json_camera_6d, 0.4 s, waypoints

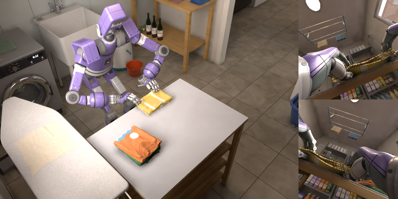R -71 18 1859, 86 47 -19, 15 -59 -79, 11, tips 15 31 125, 21 57 126, 4 56 126, -12 56 122. L 39 -56 1936, 41 77 -50, -14 59 79, 9, tips 15 -33 125, 21 -59 125, 4 -56 125, -13 -56 122. Base. Camera 2102, -3 -74 -67
{"right": {"position": [-0.071, 0.018, 1.859], "rotation": [0.487, -0.652, 0.580, 0.148, -0.593, -0.791], "gripper": 0.011, "thumb": [0.015, 0.031, 0.125], "index": [0.021, 0.057, 0.126], "middle": [0.004, 0.056, 0.126], "ring": [-0.012, 0.056, 0.122]}, "left": {"position": [0.039, -0.056, 1.936], "rotation": [-0.901, 0.253, -0.351, -0.143, 0.590, 0.794], "gripper": 0.009, "thumb": [0.015, -0.033, 0.125], "index": [0.021, -0.059, 0.125], "middle": [0.004, -0.056, 0.125], "ring": [-0.013, -0.056, 0.122]}, "base": [0.000, 0.000, 0.000]}

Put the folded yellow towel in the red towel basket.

{"right": {"position": [-0.071, 0.019, 1.860], "rotation": [0.487, -0.652, 0.581, 0.150, -0.593, -0.791], "gripper": 0.000, "thumb": [0.015, 0.033, 0.124], "index": [0.021, 0.050, 0.126], "middle": [0.004, 0.047, 0.125], "ring": [-0.012, 0.048, 0.122]}, "left": {"position": [0.039, -0.056, 1.936], "rotation": [-0.902, 0.253, -0.351, -0.144, 0.590, 0.794], "gripper": 0.000, "thumb": [0.015, -0.042, 0.124], "index": [0.021, -0.052, 0.126], "middle": [0.004, -0.048, 0.125], "ring": [-0.013, -0.047, 0.122]}, "base": [0.000, 0.000, 0.000]}
